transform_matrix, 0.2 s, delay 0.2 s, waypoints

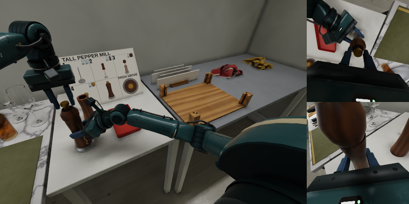R 572 5 94, 52 73 -44, 81 -58 0, 45. L 568 2 233, 0 1 -100, 10 100 1, 34. Base. Camera 102 -48 510, 67 -44 -60, -55 -83 0
right matrix: 0.255 0.813 0.523 0.572 0.360 -0.582 0.729 0.005 0.897 0.002 -0.441 0.094; gripper: 0.045
left matrix: -0.995 0.096 0.001 0.568 0.096 0.995 0.007 0.002 0.000 0.007 -1.000 0.233; gripper: 0.034
base: 0.000 0.000 0.000

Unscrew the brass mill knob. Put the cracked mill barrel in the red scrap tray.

right matrix: 0.259 0.813 0.521 0.573 0.363 -0.582 0.727 0.005 0.895 0.001 -0.446 0.094; gripper: 0.036
left matrix: -0.526 0.851 -0.006 0.568 0.851 0.526 0.006 0.002 0.008 -0.002 -1.000 0.232
base: 0.000 0.000 -0.001
